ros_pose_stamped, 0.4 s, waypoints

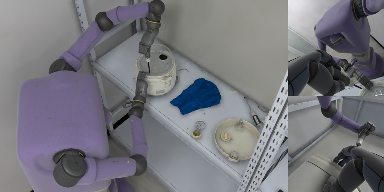R 441 266 143, 46 82 -33, 15 30 94, 52, tips 17 7 106, 26 75 107, 7 75 107. L 465 252 358, 5 4 -100, 62 78 6, 21, tips 17 -21 105, 26 -58 106, 7 -58 106. Camera 282 -862 1445, 8 61 -79, 98 -20 -6
right_pose: {position: {x: 0.4407, y: 0.2662, z: 0.1430}, orientation: {x: 0.202, y: 0.791, z: 0.558, w: 0.150}}
right_gripper: {position: 0.0524}
right_thumb: {thumb_x: 0.0169, thumb_y: 0.0069, thumb_z: 0.1059}
right_index: {index_x: 0.0263, index_y: 0.0749, index_z: 0.1065}
right_middle: {middle_x: 0.0072, middle_y: 0.0749, middle_z: 0.1065}
left_pose: {position: {x: 0.4650, y: 0.2517, z: 0.3583}, orientation: {x: 0.329, y: 0.944, z: 0.028, w: 0.016}}
left_gripper: {position: 0.0213}
left_thumb: {thumb_x: 0.0166, thumb_y: -0.0208, thumb_z: 0.1055}
left_index: {index_x: 0.0263, index_y: -0.0577, index_z: 0.1063}
left_middle: {middle_x: 0.0072, middle_y: -0.0577, middle_z: 0.1063}

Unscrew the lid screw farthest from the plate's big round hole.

right_pose: {position: {x: 0.4394, y: 0.2644, z: 0.1444}, orientation: {x: 0.203, y: 0.791, z: 0.558, w: 0.149}}
right_gripper: {position: 0.0376}
right_thumb: {thumb_x: 0.0189, thumb_y: 0.0349, thumb_z: 0.1010}
right_index: {index_x: 0.0263, index_y: 0.0546, index_z: 0.1028}
right_middle: {middle_x: 0.0072, middle_y: 0.0647, middle_z: 0.1048}
left_pose: {position: {x: 0.4648, y: 0.2517, z: 0.3584}, orientation: {x: 0.329, y: 0.944, z: 0.028, w: 0.016}}
left_gripper: {position: 0.0064}
left_thumb: {thumb_x: 0.0211, thumb_y: -0.0569, thumb_z: 0.0894}
left_index: {index_x: 0.0263, index_y: -0.0335, index_z: 0.0946}
left_middle: {middle_x: 0.0072, middle_y: -0.0453, middle_z: 0.1020}
